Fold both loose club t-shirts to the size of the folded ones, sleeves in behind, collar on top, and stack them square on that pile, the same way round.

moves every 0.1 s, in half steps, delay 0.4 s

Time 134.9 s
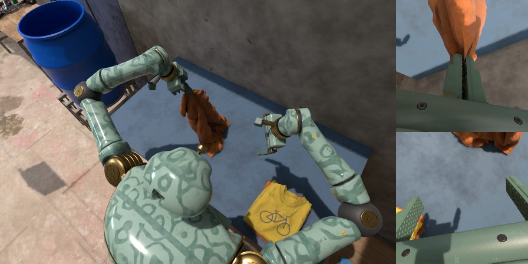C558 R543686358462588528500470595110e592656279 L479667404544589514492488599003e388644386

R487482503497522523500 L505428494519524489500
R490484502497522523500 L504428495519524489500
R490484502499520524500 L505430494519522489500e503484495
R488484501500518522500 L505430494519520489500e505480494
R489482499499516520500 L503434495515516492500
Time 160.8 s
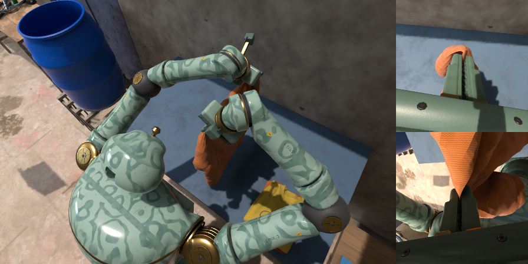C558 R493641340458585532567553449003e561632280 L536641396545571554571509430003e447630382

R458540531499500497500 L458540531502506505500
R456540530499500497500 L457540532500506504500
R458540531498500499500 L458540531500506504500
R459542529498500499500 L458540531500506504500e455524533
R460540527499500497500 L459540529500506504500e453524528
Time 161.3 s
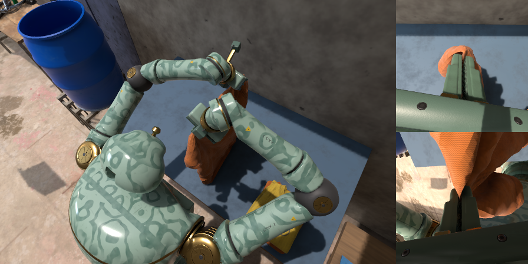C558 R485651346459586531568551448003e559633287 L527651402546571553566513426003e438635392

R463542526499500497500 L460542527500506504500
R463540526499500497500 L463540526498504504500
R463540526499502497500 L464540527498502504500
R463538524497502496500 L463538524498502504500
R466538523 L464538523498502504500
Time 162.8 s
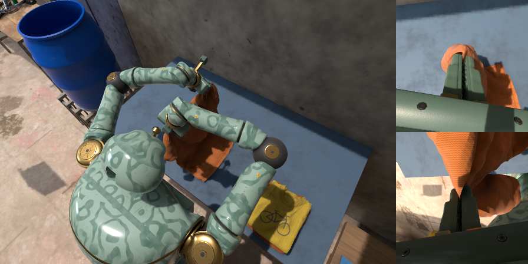C558 R455683369465590526571544445003e538641320 L497683425544577546556516419003e404659411

hold
hold
R501498498
R501498498 L499500497
hold
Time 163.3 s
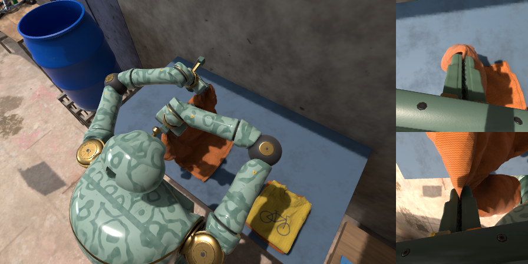C558 R454685370465590527571544445003e536642322 L496685426544578545555516418003e402660412

hold
hold
hold
hold
hold
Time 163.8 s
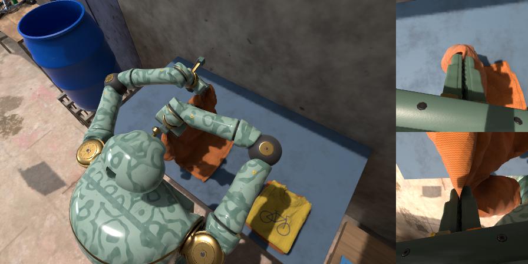C558 R454685370465590527572544445003e536642322 L496685426544578545555516418003e402660412

hold
hold
hold
hold
hold
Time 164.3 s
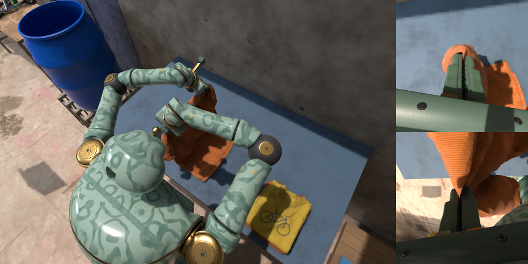C558 R454685370465590527572544445003e536642322 L496685426544578545555516418003e402660412

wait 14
R501500498 L501498498
R502500496 L504498497 B500501500
R504498495 L504498497 B500502500
R504498495 L504498497 B500503500
R504498495 L504498495 B500504500
R505500494 L506498492 B500505500
R508500493 L508500493 B500505500
R509498491 L508500493 B500506500
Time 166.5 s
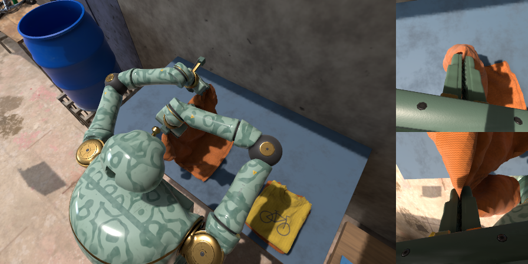C558 R454685370465590527572544445003e537642321 L496685426544578545555516418003e403660412

R512498490 L512498490 B500507500
R512498490e509494491 L512498490 B500507500
R512500490e512494490 L512498488 B500508500
R512500488 L513498486 B500509500
R515500487 L513498486 B500510500
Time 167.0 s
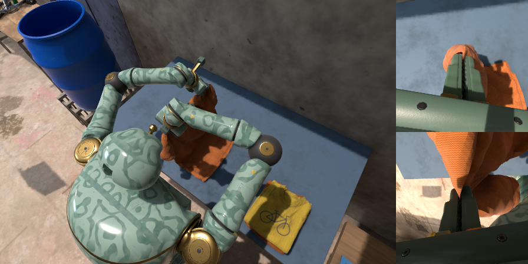C558 R454685370465590527572544446003e537642322 L496685426544578545555516418003e403660413

R515498487498500499500 L515500487 B500510500
R516498486 L518500486 B500511499
R519498485 L519498485 B500511499
R519500485 L519498485 B500512500
R521500484 L520498483 B500513500
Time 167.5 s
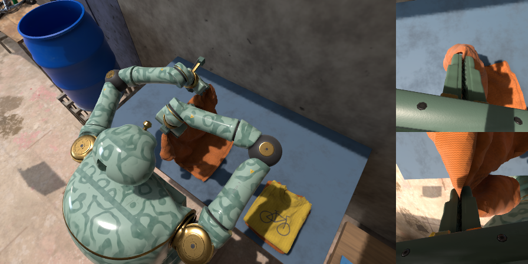C558 R454685370465590527572544445003e537641321 L496685426544578545555516418003e403659415

R520500483 L520498483 B500514500
R520498483 L520498483 B500514500
R522498482 L522498482 B500514500
R525500481 L525498481 B500515500
R523500480 L525500481 B500515500
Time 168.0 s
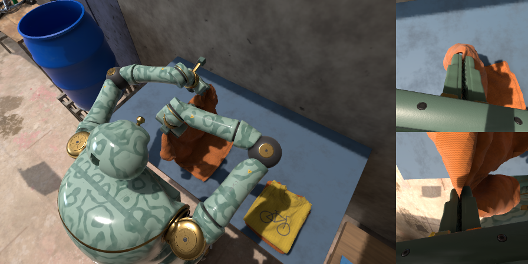C558 R454685370466590526572543445003e536642321 L496685425544578545555516418003e404658418

R523498480 L523500480 B501515500
R524498478 L524498478 B501516500
R526500479 L526498479 B500516500
R526500479 L526498479 B500516499
R527498477 L525498477 B500517500
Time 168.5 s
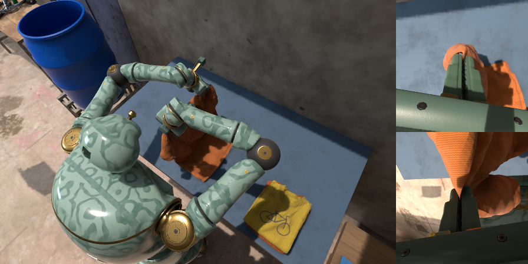C558 R454685370466590526572543445003e535643319 L496685426544578545555516418003e404657421

R527500477 L527500477 B500517500
R526500479 L526500479 B500517500
R526498479 L526498479 B500517500
R528498478 L527498477 B500518500
R526500479 L527498477 B500518499
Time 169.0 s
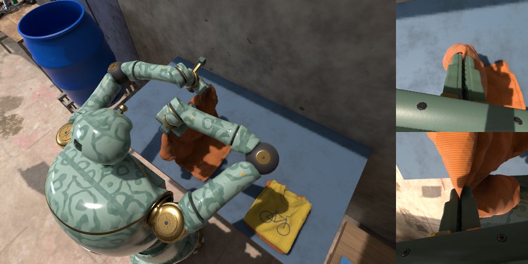C558 R455685370466590527571543445003e534644317 L497685425544578545555516418003e405655423

R526500479 L527498477 B500517499
R527500477 L527498477 B500517500
R527498477 L527498477 B500517500
R526498479 L527498477 B500518500
R526500479 L526498479 B500518500
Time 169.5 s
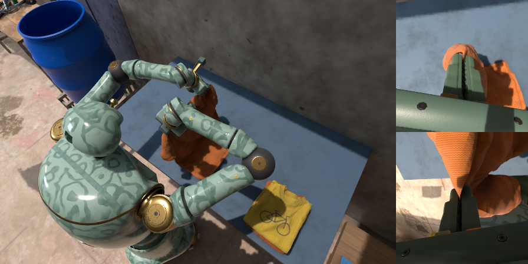C558 R454685370466590526571543445003e531646314 L497685425544578545555516418003e405655424

R526500479 L526500479 B500517500
R527500477 L526500479 B500516500
R527500477 L527498477 B500516500
R523498480 L524498478 B500516500
R523498480 L523498480 B500516499
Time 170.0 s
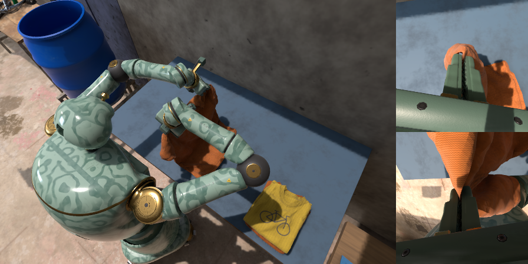C558 R454685370466590527571543445003e528648310 L496685425544578545555516418003e405654425

R523498480 L522498482 B500516499
R525500481 L523498480 B500515500
R522500482 L520498481 B500514500
R522500482 L522500482 B500514500
R520498483 L522500482 B501514500
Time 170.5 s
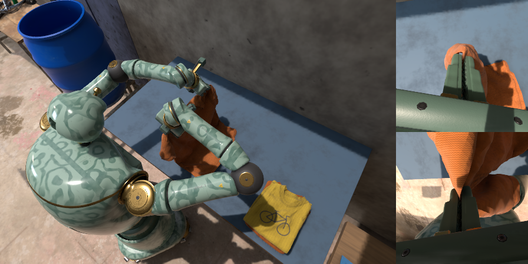C558 R454685370466590527571543445003e523650305 L497685425545578545555516418003e405654424

R519498485 L520498483 B501514500
R520498486 L519498485 B500513500
R519500485 L517498484 B500512500
R517500484 L517498484 B500511500
R516500486 L518500486 B500511499
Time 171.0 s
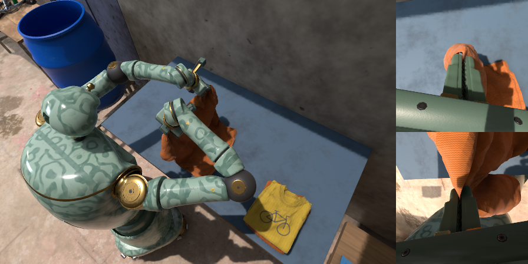C558 R454685370466590527571543445003e518652300 L497685425545578545555516418003e405654423

R515498487 L515500487 B500511500
R514498489 L513498486 B500510500
R512498490 L512498488 B500509500
R512500488 L512498488 B500508500
R512500490 L512500490 B500507500
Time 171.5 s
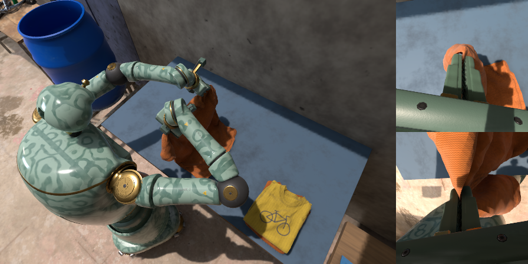C558 R454685370466590527571543445003e512654297 L497685425545577545555516418003e404654421

R509498491 L509498491 B500506500
R508498493 L508498493 B500506500
R508500493 L507498495 B500505500
R505500494 L505500494 B500505500
R504498495 L505500494 B500504500
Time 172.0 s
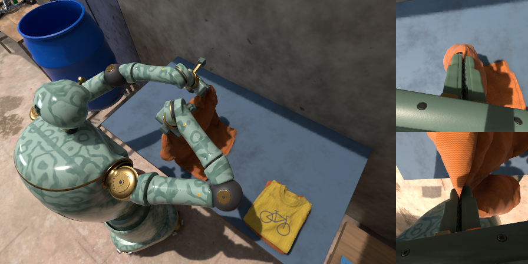C558 R454685370466590527571543445003e508655295 L497685425545577545555516418003e403654419

R502498496
R502500496 L501498498 B500502500
L502498496
R500498500499500502500
hold
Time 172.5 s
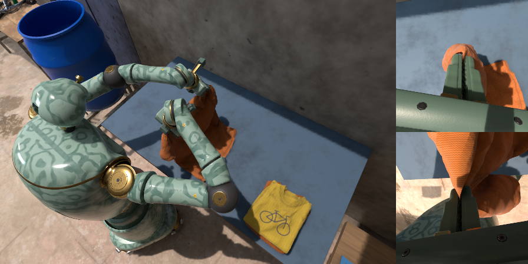C558 R454685370466590526571543445003e506656294 L497685425545577545555516418003e403654417

R501500498500500500500
R498500499
hold
hold
hold
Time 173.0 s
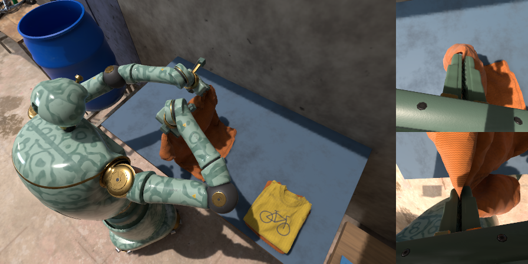C558 R454685370465590526571543445003e505656294 L497685425545577545555516418003e403654417

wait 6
R488508505499500497500 L488508507498500499500
R480520514495500496500 L479518516496500498500
R472526520495500493500 L473524523495500497500
R470526521495500493500 L471526523495500497500
R470528521496500494500 L469530523494500499500
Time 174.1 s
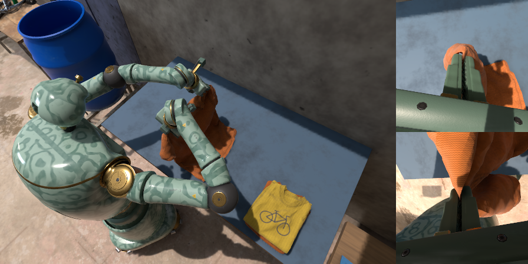C558 R454685370466590526571543445003e505656295 L496685425545577545555516418003e402655419

R469530523496500494500 L469530523494500499500
R469532523495500491500 L468532524494502499500
R466534523494500490500 L464534527495500497500
R463536526493500492500 L462536528495500497500
R463536526495498493500 L462538528494500499500
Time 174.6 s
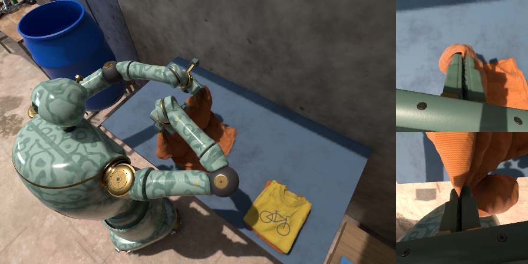C558 R447692375470593522573537443003e507655306 L490692430546578541555511417003e396659429

R463538526495498491500 L464538529492500498500
R463540526494500490500 L464540527492500498500
R462540528492500489500 L462542528492500498500
R463540526493500488500 L462542528490500497500
R463542526493500488500 L462542528490498497500
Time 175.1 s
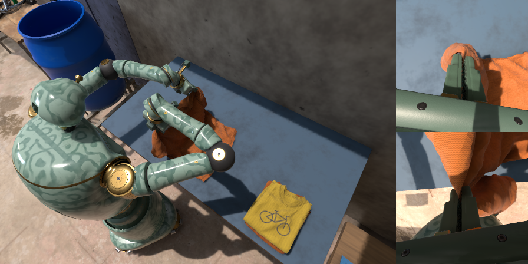C558 R438702382477596517576528442003e505655326 L480702438548580537555505416003e386665441

R461544525491500487500e452496579 L462544528490496497500
R463546524489500486500e447496576 L463546526487496498500
R463544524490500484500e447506572 L464546527487496498500
R463544524490500484500e441512569 L464546527489496499500
R465544525490500484500 L465544525489496499500
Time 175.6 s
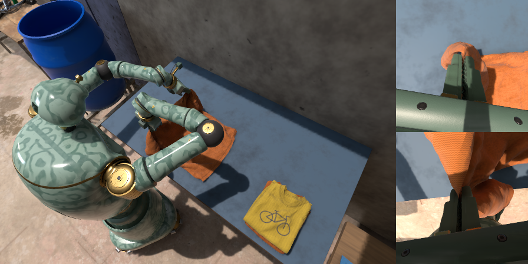C558 R428714390487599509579516440003e497656348 L470713446550581530555497417003e374674450

R463542524489500486500 L463542524487496498500
R463542524491500487500 L463542526488496497500
R465538525491500487500 L465540525488496497500
R465536525491500487500 L465538525487494498500
R463534524492500489500 L465536525486492497500
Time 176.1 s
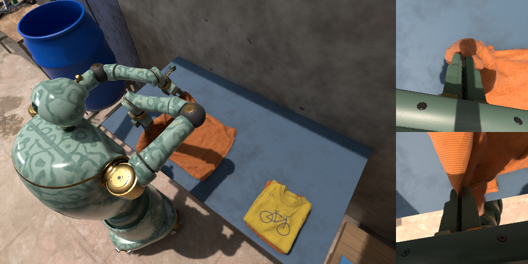C558 R418727397502600498580498440003e481657368 L461726453550584523558487420003e363682454

R464534523494500490500 L465534525482492496500
R466530523494500490500 L466530523481492497500
R466528523494498490500 L467528522481492497500
R470526521494500490500 L470526521484492497500
R472524520495500491500 L470524521486492497500
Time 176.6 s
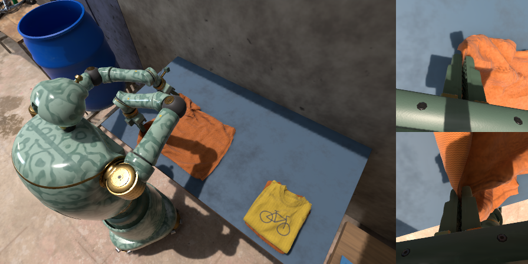C558 R409737404514598489578482441003e463662380 L451737460551585515562476425003e351689456

R473522518495500491500 L473522518486492497500
R476518517496500494500e462548506 L479518516487494498500
R486510511497500496500e487548500 L487510509
R497504501 L496504503498498499500e496496503
hold
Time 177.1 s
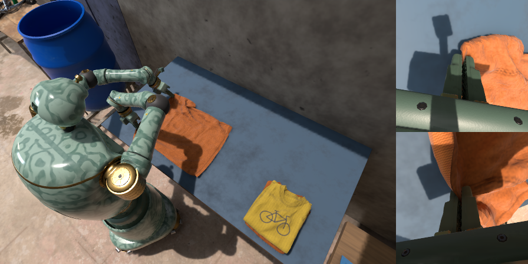C558 R400746411524595482576470442003e443668387 L442746467553585504567462436003e341694456

hold
L498498499
hold
hold
hold
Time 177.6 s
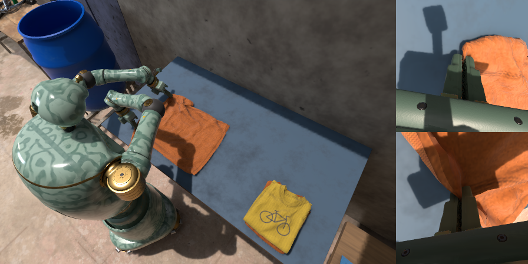C558 R397748413526595480575467443003e441674387 L439748469553585502568458440003e339693457

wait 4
L500498500492502498500
L500498500485506495500
L499498497481506493500
L498498499477506493500
L500498500474508494500
L500496500475508492500
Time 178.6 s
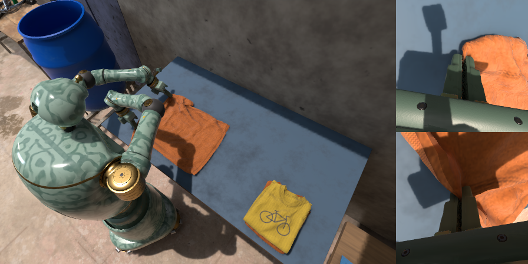C558 R397748413526595480575467443003e441674387 L439748469554584500568457440003e339693457

L498496499473508491500
L498496499473508491500
L498496499475508492500
L498494499477508493500
L499494502481506493500
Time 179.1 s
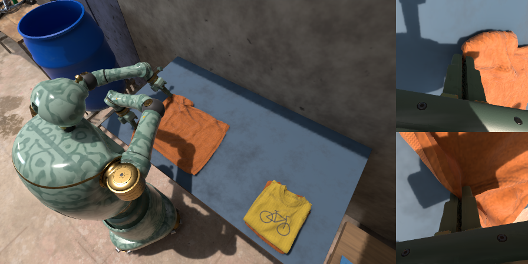C558 R397748413526595480575467443003e441674387 L439748469558579478561441447003e341696456

L500496500483504494500
L498498499490502497500
hold
hold
L500498500500500500500
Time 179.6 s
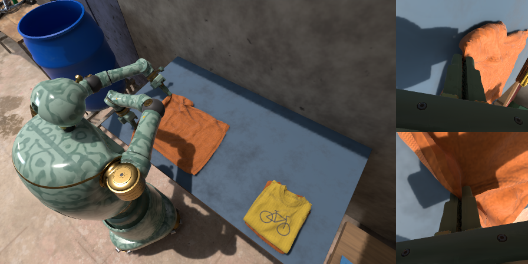C558 R397748413526595480575467443003e441674387 L439747470561567457553426458003e346699454

L500498500500500500512
L500496500
L496492503500500500518
L493488505
L489482508500500500504
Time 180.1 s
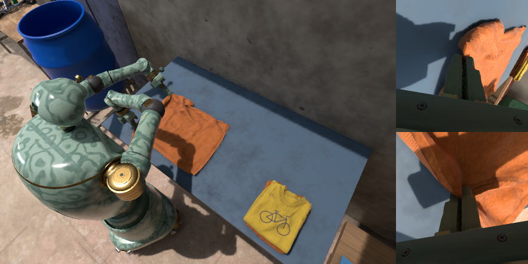C558 R397748413526595480575467443003e441674387 L439746470561564454551423461003e348699453

L483472512
L480468514
L484480510
hold
hold
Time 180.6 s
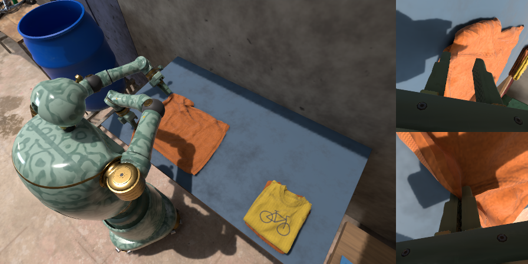C558 R397748413526595480575467443003e441674387 L437743471561564454551423461030e347698454

hold
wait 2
L500492500501496507500
L500488500502490514500
L500484500501486516500
L498484499500484518500
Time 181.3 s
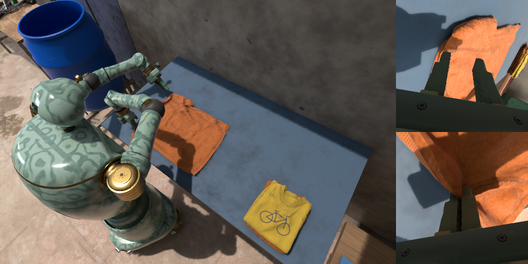C558 R397748413526595480575467443003e441674387 L435740473561564454551423461030e344697455

L499484497501482521500e492470512
L499484497503482521503e494466513
L499484497503482521500
L501486494502480523500
L502486492502480523500
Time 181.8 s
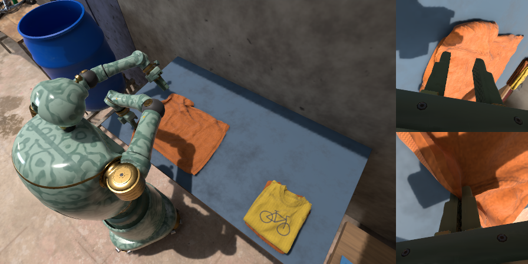C558 R397748413526595480575467443003e441674387 L434737473557573461565432468030e342693457

L500486491501480525500
L501488489501478525500
L502490487503478526500
L500490487502478528500
L501492485502478528500
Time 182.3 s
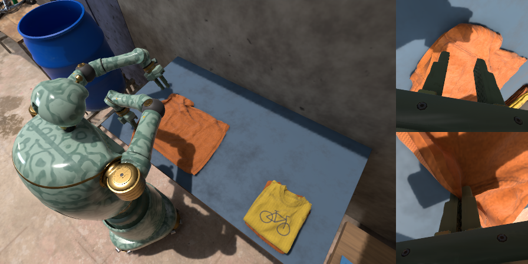C558 R397748413526595480575467443003e441674387 L435733472546584472583448480033e343684459

L503496486502476528500
L503498484503476526500
L504498482503472521500
L506500478504468515500
L508502475503466513500
